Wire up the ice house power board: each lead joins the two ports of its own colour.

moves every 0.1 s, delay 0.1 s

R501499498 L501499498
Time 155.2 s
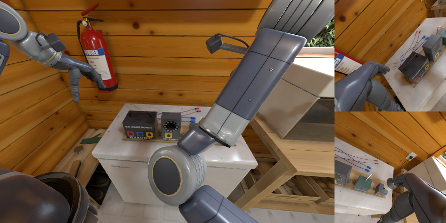C536 R552549333500600500534500594096t515488623i521606624m504606625r487607622l472604602e506556279 L428549349500600500466500406096t515512623i521394624m504394625r487393622l472396602e385550279 E520536

R501499499
R503496501502501500500
R505490503505502501500e506501505
R508484505508503501500e511502509
R512478508511505501500e517502513
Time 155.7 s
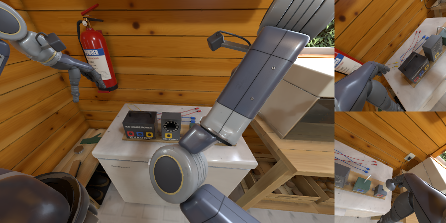C536 R552547334500600503535497594096t515488623i521606624m504606625r487607622l472604602e508556280 L429549349500600500466500406096t515512623i521394624m504394625r487393622l472396602e385550279 E520536

R514472510513506501500e521502515
R515467510515506501500e525501516
R515462510517506500500e530500517
R515459510518505500500e536500518
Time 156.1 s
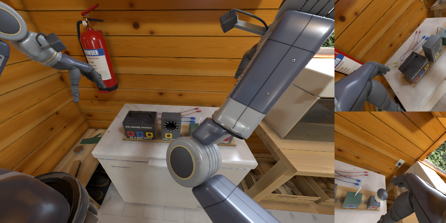C536 R558535339500598522543480588096t515488623i521606624m504606625r487607622l472604602e516557286 L428549349500600500466500406096t515512623i521394624m504394625r487393622l472396602e385550279 E520536

R514459509518504499500e539500517
R512461508517504499500e542502515
R509464508516503499500e547502513
R507470509513502498500e554503511
